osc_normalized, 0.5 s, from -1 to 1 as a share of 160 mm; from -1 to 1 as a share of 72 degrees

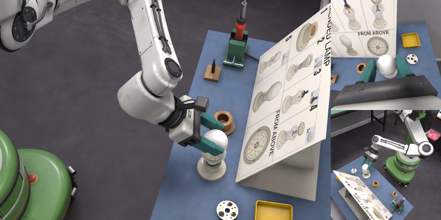R 732 88 141, 71 20 -67, 26 -97 0, 54. Camera 823 -537 1126, -19 55 -82, 95 32 0

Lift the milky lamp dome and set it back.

[0.004, 0.001, -0.150, 0.000, 0.000, 0.000, -0.13]
